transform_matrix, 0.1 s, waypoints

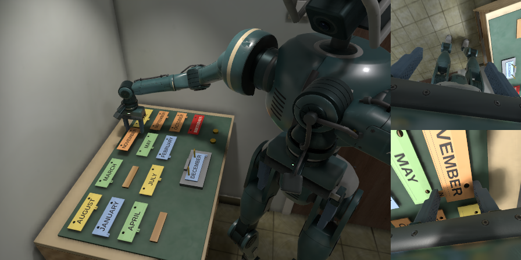R 173 -703 52, 0 1 -100, 52 -85 -1, 58. L 339 98 438, 0 0 -100, 0 -100 0, 110. Base. Camera 678 199 862, -54 -55 -64, -70 71 -2
right matrix: 0.855 0.519 0.000 0.173 0.519 -0.855 0.007 -0.703 0.004 -0.006 -1.000 0.052; gripper: 0.058
left matrix: 1.000 0.000 0.000 0.339 0.000 -1.000 0.000 0.098 0.000 0.000 -1.000 0.438; gripper: 0.110
base: 0.000 0.000 0.000

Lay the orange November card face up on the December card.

right matrix: 0.850 0.526 -0.004 0.138 0.526 -0.850 0.016 -0.595 0.005 -0.016 -1.000 0.083; gripper: 0.051
